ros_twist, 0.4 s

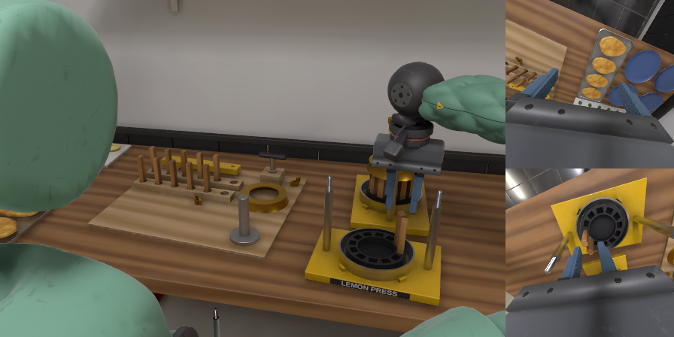R 626 -390 146, 0 0 -100, 21 98 0, 30. L 696 375 318, 0 0 -100, 0 100 0, 110. Camera -158 -247 582, 89 14 -43, 14 -99 -2

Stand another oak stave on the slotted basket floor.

right_twist: {linear: {x: 0.109, y: 0.192, z: 0.015}, angular: {x: 0.00, y: 0.00, z: 0.00}}
right_gripper: {position: 0.030}
left_twist: {linear: {x: 0.004, y: 0.001, z: -0.003}, angular: {x: 0.00, y: 0.00, z: 0.00}}
left_gripper: {position: 0.110}
